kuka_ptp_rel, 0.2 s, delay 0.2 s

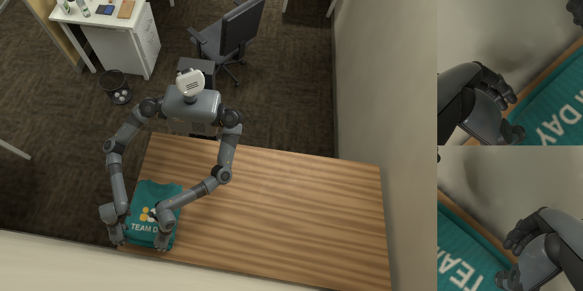R joints 49 46 -38 79 55 -71 26, 707 -240 135, -15 6 -99, 98 14 -14, 33, tips 17 22 124, 26 72 125, 6 72 124, -15 72 121. L joints 62 11 -45 64 35 -75 43, 698 -45 134, -14 -4 -99, -98 17 13, 33, tips 17 -22 124, 26 -72 124, 6 -72 125, -15 -72 121. Torso joints 605. Base. Camera 763 263 1557, -41 -7 -91, -16 99 0

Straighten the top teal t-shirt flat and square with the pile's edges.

R: PTP_REL {A1 0.58, A2 -0.43, A3 -0.14, A4 -1.13, A5 0.39, A6 -0.16, A7 -0.53}
R: GRIP(33.1)
L: PTP_REL {A1 0.30, A2 -0.20, A3 -0.02, A4 -0.76, A5 0.18, A6 0.33, A7 -0.24}
L: GRIP(33.5)
